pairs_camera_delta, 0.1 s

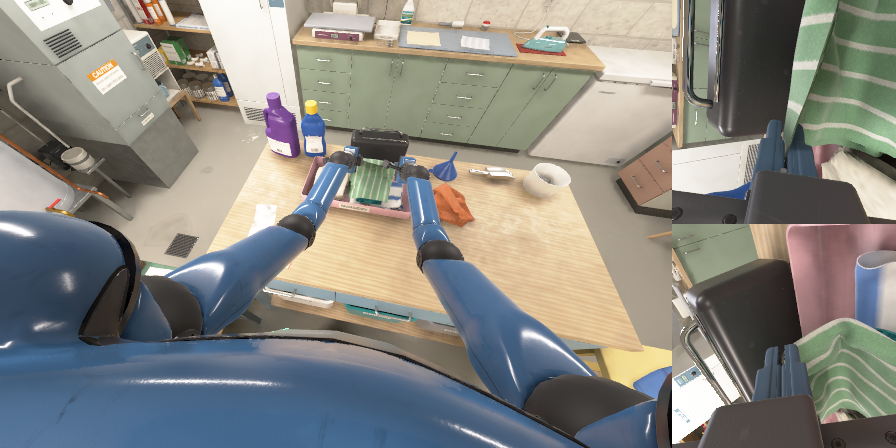R 258 -244 939, -4 -40 92, -13 91 39, 4. L 89 -281 950, 34 -33 88, -13 91 39, 6. Base. Camera 797, 0 -53 -85

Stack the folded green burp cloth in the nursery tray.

R: position x=-4 y=+11 z=-6 rotation rx=-1.3 ry=-0.2 rz=+0.1 grip=+2 | L: position x=-4 y=+12 z=-7 rotation rx=-1.5 ry=-0.4 rz=+0.2 grip=-1 | base forward=+0 left=+0 turn_left=+0.0
